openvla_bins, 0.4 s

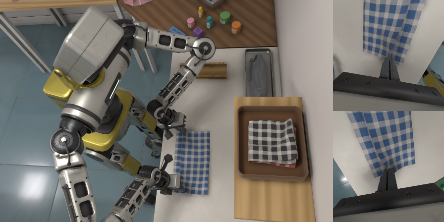R 53 307 1190, 53 41 74, 84 -15 -52, 2. L 72 84 1301, 53 43 73, -84 16 52, 2. Base. Camera 1222, -17 -45 -88

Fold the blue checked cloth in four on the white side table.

124 131 135 128 128 128 1 124 131 135 128 128 128 0 128 128 128
